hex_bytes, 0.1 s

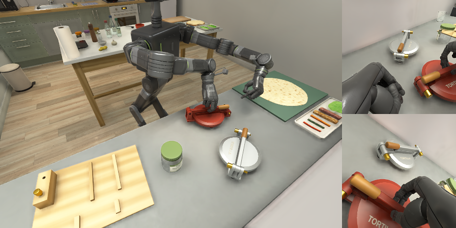R 205 569 659, -5 100 -1, 18 -1 -98, 12, tips 15 32 124, 24 60 125, 7 59 125, -10 43 56, -22 42 51. L 398 539 718, -58 82 -4, -8 0 100, 0, tips 21 -44 80, 17 -48 124, 6 -44 74, -10 -40 66, -22 -38 60. Base. Camera 1593, -1 68 73, 100 1 0

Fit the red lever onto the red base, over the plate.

8018008147F38067FBFFF800800800800800800800800800800800800800800800800800800800800800FFF800800800800800800800800800800800800800800800800800800
